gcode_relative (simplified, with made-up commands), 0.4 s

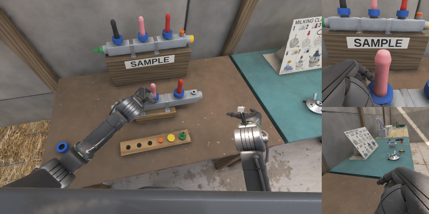R 431 -311 185, 73 16 -67, 21 -98 0, 60, tips 13 -11 103, 13 88 104, 5 37 62, -9 34 55, -18 32 51. L 529 43 145, 30 -60 -74, -89 -46 1, 28, tips 13 -13 105, 12 -71 105, 6 -37 63, -9 -33 56, -18 -33 50. Base. Head 1 58. Camera 121 1 710, 53 1 -85, 1 -100 0

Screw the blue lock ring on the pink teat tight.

T1 G91 G1 X0.0 Y0.0 Z0.0 A0.0 B0.0 C0.0 S59.9
T2 G91 G1 X0.0 Y0.2 Z-4.4 A0.5 B-0.1 C-4.6 S9.9
T2 M100 (thumb) 3.2 -30.8 -10.0
T2 M100 (index) 3.9 33.4 -9.0
T2 M100 (middle) 0.0 0.0 -3.1
T2 M100 (ring) 0.0 -0.1 -2.0
T2 M100 (little) 0.8 0.0 -2.0
